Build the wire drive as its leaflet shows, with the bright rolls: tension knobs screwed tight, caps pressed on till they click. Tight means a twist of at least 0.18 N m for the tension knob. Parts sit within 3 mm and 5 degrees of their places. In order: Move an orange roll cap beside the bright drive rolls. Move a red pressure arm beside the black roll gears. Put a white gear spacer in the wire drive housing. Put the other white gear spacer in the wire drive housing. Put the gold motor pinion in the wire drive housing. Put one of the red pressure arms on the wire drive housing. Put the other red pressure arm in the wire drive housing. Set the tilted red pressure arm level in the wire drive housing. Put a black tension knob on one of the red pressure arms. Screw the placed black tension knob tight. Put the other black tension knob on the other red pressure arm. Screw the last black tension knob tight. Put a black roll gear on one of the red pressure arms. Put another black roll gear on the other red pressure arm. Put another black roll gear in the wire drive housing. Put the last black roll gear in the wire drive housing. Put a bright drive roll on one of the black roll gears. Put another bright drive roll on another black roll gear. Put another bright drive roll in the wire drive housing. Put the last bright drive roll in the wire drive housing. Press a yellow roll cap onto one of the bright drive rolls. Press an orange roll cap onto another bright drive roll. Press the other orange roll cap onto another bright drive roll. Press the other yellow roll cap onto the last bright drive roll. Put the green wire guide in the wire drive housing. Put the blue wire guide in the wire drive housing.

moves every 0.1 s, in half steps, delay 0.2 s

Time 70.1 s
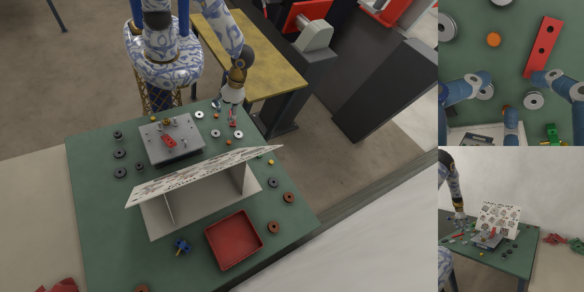C558 R527662390498600499598502478050t500467646i528517646m472516646e470546415

R532512521501484498500
R516506512
R506502506
hold
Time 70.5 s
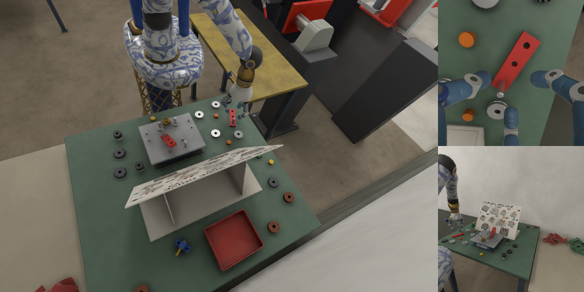C558 R535665396500600500600500500050t500467646i528517646m472516646e475549413

hold
R499506502
R500512504
R501520505500502500500
R501526505
